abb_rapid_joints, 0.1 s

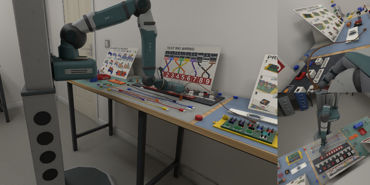R joints 17 58 119 -66 78, 629 -140 42, 85 35 -40, 36 -93 -6, 0, tips 18 37 124, 16 60 126, 7 45 63. Torso joints 641. Base. Camera -56 -866 297, 45 85 -27, 88 -47 3
MoveAbsJ [17.4,58.4,118.7,-66.4,78.0], vmax, fine, tool0;
g_MoveTo 0.1;
Set_thumb [18.4,37.3,123.8];
Set_index [15.6,59.8,125.6];
Set_middle [6.6,45.0,62.8];
Set_torso [641.4];
Set_base [0.0,0.0,0.0];

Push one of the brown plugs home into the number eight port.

MoveAbsJ [17.3,58.5,118.4,-66.3,78.0], vmax, fine, tool0;
g_MoveTo 3.5;
Set_thumb [18.2,35.4,123.7];
Set_index [15.7,63.0,125.5];
